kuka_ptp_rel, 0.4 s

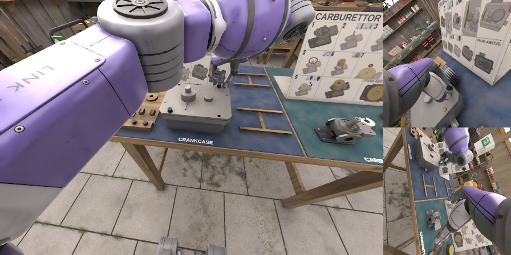R joints 80 138 -32 129 -47 46 137, 348 -385 243, 27 -32 -91, 76 65 0, 96, tips 15 -12 123, 21 106 124, 4 106 125, -13 107 122. L joints 131 -13 -96 46 69 -116 124, 597 -34 107, 2 5 -100, -30 -95 -5, 9, tips 15 -30 124, 16 -64 126, 6 -44 74, -10 -40 65. Torso joints 343. Base. Camera 186 10 355, 63 8 -77, 13 -99 0

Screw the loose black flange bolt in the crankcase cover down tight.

R: PTP_REL {A1 -0.02, A2 0.03, A3 0.06, A4 0.04, A5 0.00, A6 -0.01, A7 0.06}
L: PTP_REL {A1 0.02, A2 0.18, A3 0.04, A4 0.38, A5 -0.03, A6 0.03, A7 0.00}
L: GRIP(3.5)
L: SET_thumb({thumb_x -1.5, thumb_y -3.0, thumb_z 0.6})
L: SET_index({index_x 0.1, index_y 5.7, index_z 0.1})
